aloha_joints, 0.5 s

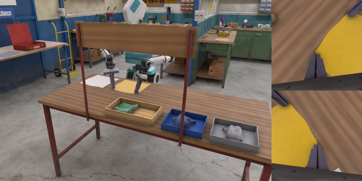R joints 72 0 -69 47 65 -75 -3, 628 36 816, 20 25 -95, 72 -69 -3, 2. L joints 68 38 -66 65 79 -76 -21, 627 260 816, 21 -24 -95, -69 -73 3, 3. Torso joints 317. Base. Camera 2105 992 1523, -82 -41 -39, -44 90 0
[1.194, 0.671, -1.144, 1.136, 1.373, -1.320, -0.373, 0.02, 1.262, -0.002, -1.196, 0.827, 1.141, -1.303, -0.050, 0.02, 0.317, 0.000, 0.000, 0.000]

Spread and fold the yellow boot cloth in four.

[1.186, 0.670, -1.147, 1.139, 1.370, -1.318, -0.368, 0.05, 1.257, -0.010, -1.199, 0.823, 1.135, -1.299, -0.044, 0.04, 0.317, 0.000, 0.000, 0.000]
